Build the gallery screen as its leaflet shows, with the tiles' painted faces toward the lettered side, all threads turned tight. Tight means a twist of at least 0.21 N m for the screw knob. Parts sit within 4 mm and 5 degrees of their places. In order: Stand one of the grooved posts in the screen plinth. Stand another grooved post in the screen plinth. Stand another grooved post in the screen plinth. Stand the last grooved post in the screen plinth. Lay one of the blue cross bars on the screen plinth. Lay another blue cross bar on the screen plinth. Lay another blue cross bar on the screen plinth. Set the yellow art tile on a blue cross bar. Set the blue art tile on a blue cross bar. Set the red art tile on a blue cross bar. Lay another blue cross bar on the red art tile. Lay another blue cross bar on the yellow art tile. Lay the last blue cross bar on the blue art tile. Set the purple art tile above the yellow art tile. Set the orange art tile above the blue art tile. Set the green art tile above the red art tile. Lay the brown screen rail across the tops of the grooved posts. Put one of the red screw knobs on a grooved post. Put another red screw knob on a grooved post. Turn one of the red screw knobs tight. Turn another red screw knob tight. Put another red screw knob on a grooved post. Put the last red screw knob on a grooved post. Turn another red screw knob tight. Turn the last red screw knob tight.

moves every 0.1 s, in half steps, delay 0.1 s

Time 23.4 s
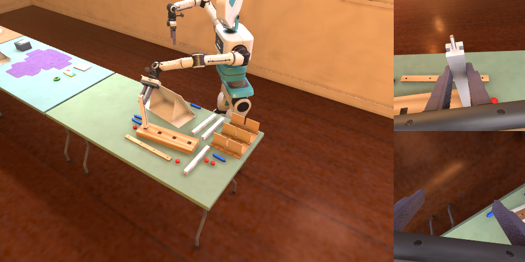C543 R452751806500600500520500402128e517682845 L412775614465558426410500543026e504713645

L501514502501500502500
L500510500
L500506500
hold
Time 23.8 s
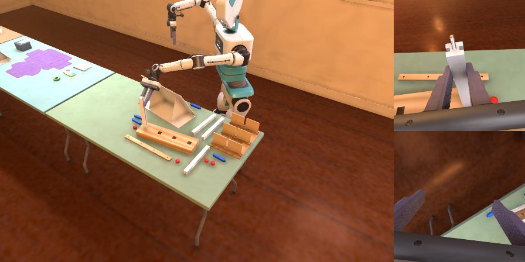C543 R452751806500600500520500402128e517682845 L411778614465558427410500543026e504715645

hold
L498512501
L500524500
L500528500
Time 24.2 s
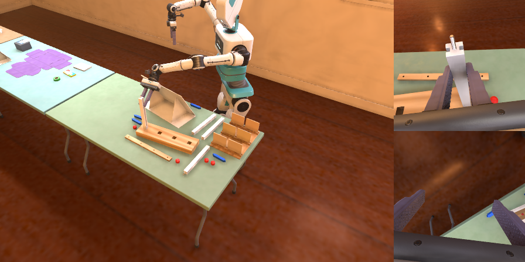C543 R452751806500600500520500402128e517682845 L411779614465558427410500543026e504716646

L500524500
L500514500
hold
hold
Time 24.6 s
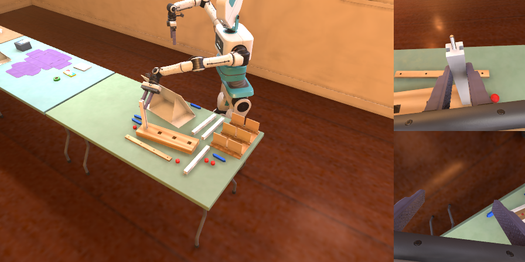C543 R452751806500600500520500402128e517682845 L411784614465558427410500543026e504720646

hold
hold
L498502501
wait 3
L500502500500500500540
L500502500500500500540
L500502500500500500540
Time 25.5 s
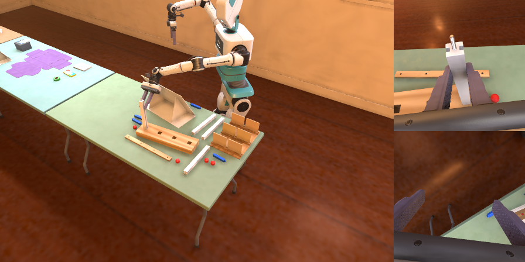C543 R452751807500600500520500402128e517682845 L411784615465558426410500543026e503720647

L499502498500500500540
L499502498500500500540
L500500500500500500540
L500500500500500500540
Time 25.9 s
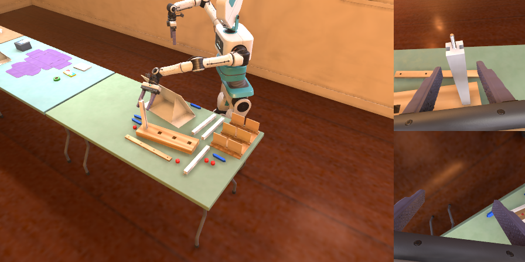C543 R452751806500600500520500402128e517682845 L411785614465558426410500543066e503720647

L500498500500500500540
L500500500500500500540
L500500500500500500540
L500500500500500500526
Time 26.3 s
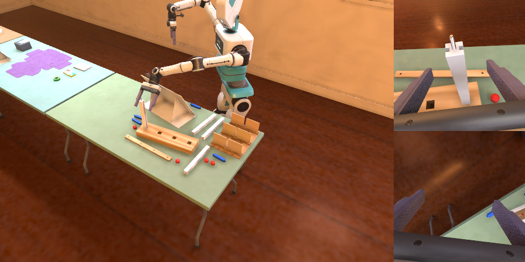C543 R452751806500600500520500402128e517682845 L411785615465558426410500543120e503720647

hold
L500498500
L503492508
L509484518501498502500
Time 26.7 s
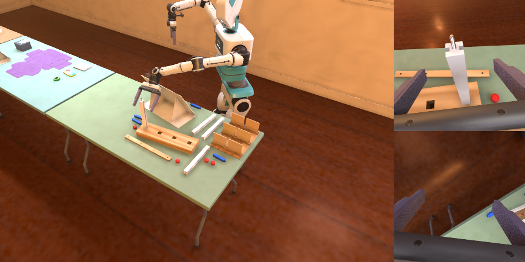C543 R452751806500600500520500402128e517682845 L412784615465558426410500543128e503719647

L517472533505496506500
L525464541510492510500
L528456541523482521500
L529456536537470533500
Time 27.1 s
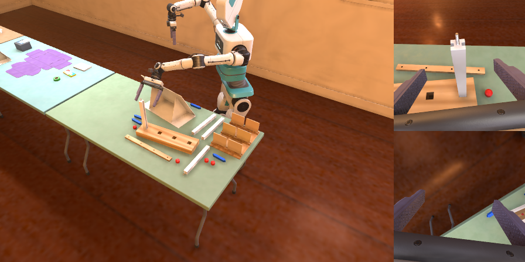C543 R452751806500600500520500402128e517682845 L415778623464560428408491539128e505714644

L529460526548458542500
L527462517557452547500e532470442
L526462515560446548500e536472444
L526462515560442545500
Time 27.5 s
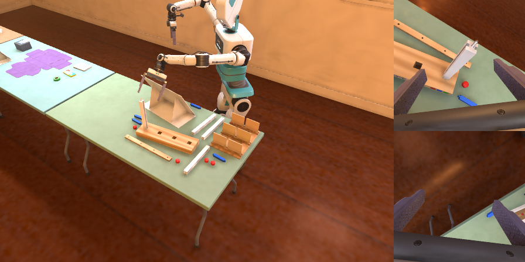C543 R452752806500600500520500402128e517682845 L422769628463573442412453498128e510706633

L526462515561440539500
L526462515561438535500
L526462515560434530500
L526462515559434526500e528494467
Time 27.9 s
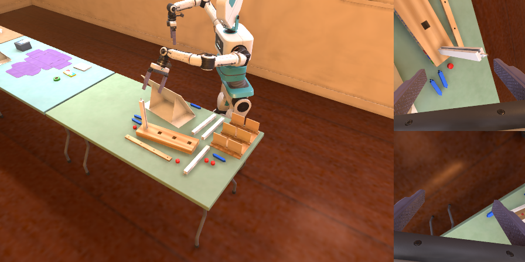C543 R452751806500600500520500402128e517682845 L428760631462584461443446438128e518703622

L526462515560432521500e529490471
L526460515559432516500
L523464515554436512500
L519468513546446508500
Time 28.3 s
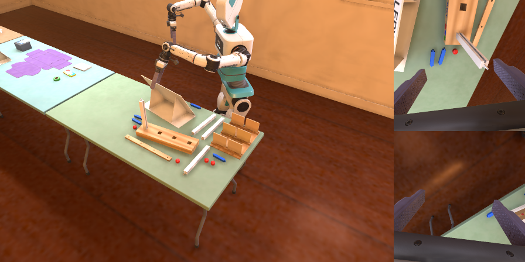C543 R452751806500600500520500402128e517682845 L434750635463592485499483401128e526702614

L514480509532462503500
L508488507518476501500
L502494503508488501500
L500498500
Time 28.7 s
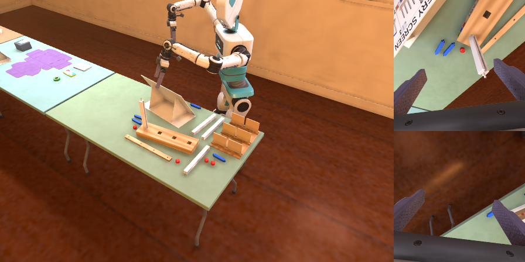C543 R452751806500600500520500402128e517682845 L436747637463593493519500402128e527702612

hold
hold
L510506497499508498460
L521514492499516496460
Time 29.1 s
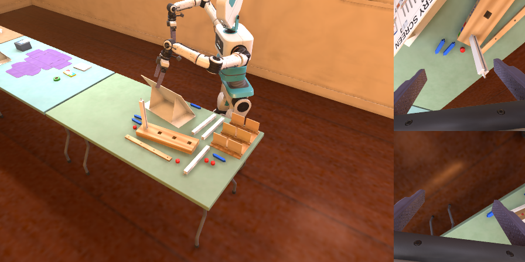C543 R452751807500600500520500402128e517682845 L437747637463593493517500402128e528703611

L538526484498530491460
L556538478498542487500
L574548473497552482460e549520462
L582552469497560482460e556520461
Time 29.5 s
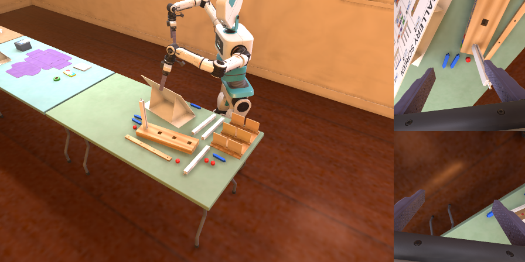C543 R452751806500600500520500402128e517682845 L449755632471596501487498401088e536707604

L585554467500564483462
L585556467501564484500
L585554467505564486500
L586554469506564488500
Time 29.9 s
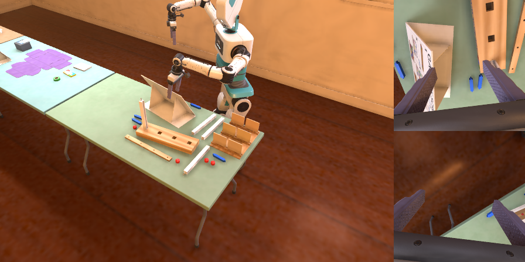C543 R452751806500600500520500402128e517682845 L465766626484598511447501415082e546711598

L585552467507566490500
L585552467508566491500
L583554468512564493500
L580556471516564495500
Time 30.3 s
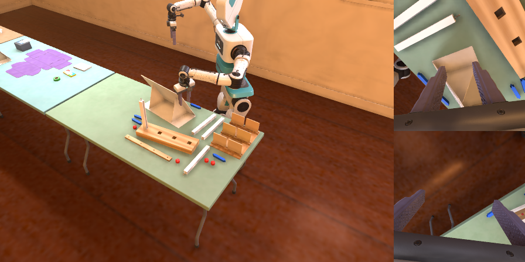C543 R452751806500600500520500402128e517682845 L484778619499597522413510451050e558717594

L565564477518564497500e521514495
L548574484519564499500e503514500
L528584491520562500500e479520505
L516594498524562502500
